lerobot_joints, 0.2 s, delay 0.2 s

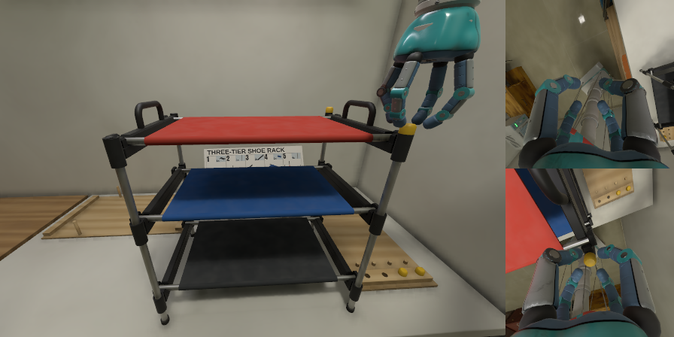R joints 73 101 -64 130 -74 86 46, 320 -382 456, 0 0 -100, -100 -2 0, 34, tips 0 -23 123, 24 0 123, 0 25 123, -24 0 123. L joints 93 73 -68 129 -71 102 76, 331 269 504, 0 19 -98, 100 0 0, 40, tips 0 27 123, 27 0 123, 0 -27 123, -26 0 123. Torso joints 666. Base. Head -26 23. Camera 159 -40 497, 83 -40 -39, -43 -90 0
{"right_j1.pos": 72.8, "right_j2.pos": 100.6, "right_j3.pos": -63.7, "right_j4.pos": 130.0, "right_j5.pos": -73.8, "right_j6.pos": 85.7, "right_j7.pos": 45.6, "right_grip.pos": 27, "right_thumb_x.pos": 0.0, "right_thumb_y.pos": -23.0, "right_thumb_z.pos": 122.9, "right_index_x.pos": 24.1, "right_index_y.pos": 0.0, "right_index_z.pos": 123.2, "right_middle_x.pos": 0.0, "right_middle_y.pos": 24.6, "right_middle_z.pos": 123.1, "right_ring_x.pos": -24.1, "right_ring_y.pos": 0.0, "right_ring_z.pos": 123.1, "left_j1.pos": 92.9, "left_j2.pos": 72.9, "left_j3.pos": -67.7, "left_j4.pos": 128.6, "left_j5.pos": -71.2, "left_j6.pos": 102.0, "left_j7.pos": 76.4, "left_grip.pos": 32, "left_thumb_x.pos": 0.0, "left_thumb_y.pos": 26.8, "left_thumb_z.pos": 123.2, "left_index_x.pos": 26.7, "left_index_y.pos": 0.0, "left_index_z.pos": 123.0, "left_middle_x.pos": 0.0, "left_middle_y.pos": -26.9, "left_middle_z.pos": 123.3, "left_ring_x.pos": -26.1, "left_ring_y.pos": 0.0, "left_ring_z.pos": 123.1, "t1.pos": 666.3, "forward.pos": 0.0, "left.pos": 0.0, "turn_left.pos": 0.0, "pan.pos": -25.7, "tilt.pos": 23.0}

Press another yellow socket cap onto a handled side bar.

{"right_j1.pos": 76.3, "right_j2.pos": 100.9, "right_j3.pos": -68.2, "right_j4.pos": 120.5, "right_j5.pos": -72.4, "right_j6.pos": 90.9, "right_j7.pos": 42.2, "right_grip.pos": 25, "right_thumb_x.pos": 0.0, "right_thumb_y.pos": -22.1, "right_thumb_z.pos": 122.9, "right_index_x.pos": 23.1, "right_index_y.pos": 0.0, "right_index_z.pos": 123.2, "right_middle_x.pos": 0.0, "right_middle_y.pos": 22.6, "right_middle_z.pos": 123.0, "right_ring_x.pos": -23.2, "right_ring_y.pos": 0.0, "right_ring_z.pos": 123.0, "left_j1.pos": 93.0, "left_j2.pos": 72.8, "left_j3.pos": -67.7, "left_j4.pos": 128.5, "left_j5.pos": -71.2, "left_j6.pos": 102.1, "left_j7.pos": 76.5, "left_grip.pos": 32, "left_thumb_x.pos": 0.0, "left_thumb_y.pos": 27.0, "left_thumb_z.pos": 123.2, "left_index_x.pos": 26.4, "left_index_y.pos": 0.0, "left_index_z.pos": 123.4, "left_middle_x.pos": 0.0, "left_middle_y.pos": -26.7, "left_middle_z.pos": 123.3, "left_ring_x.pos": -26.5, "left_ring_y.pos": 0.0, "left_ring_z.pos": 123.2, "t1.pos": 666.2, "forward.pos": 0.0, "left.pos": 0.0, "turn_left.pos": 0.0, "pan.pos": -25.7, "tilt.pos": 23.0}
